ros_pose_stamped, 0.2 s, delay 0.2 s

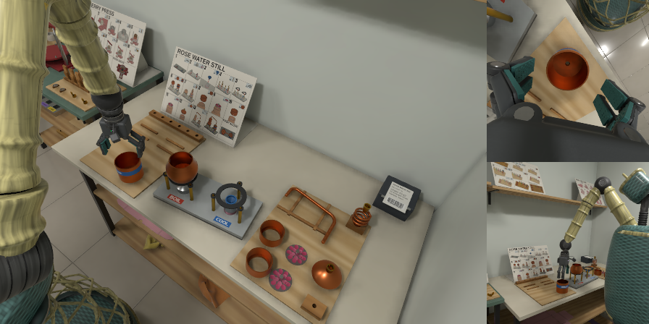R 547 -3 136, 0 1 -100, -41 91 1, 109. Base. Camera 30 -694 913, 63 28 -72, 46 -89 5
pose: {position: {x: 0.5470, y: -0.0031, z: 0.1358}, orientation: {x: -0.212, y: 0.977, z: 0.005, w: 0.001}}
gripper: {position: 0.1086}
base: {forward: 0.0000, left: 0.0000, turn_left: 0.000}

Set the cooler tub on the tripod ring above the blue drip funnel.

pose: {position: {x: 0.5476, y: -0.0037, z: 0.0942}, orientation: {x: -0.212, y: 0.977, z: 0.005, w: 0.001}}
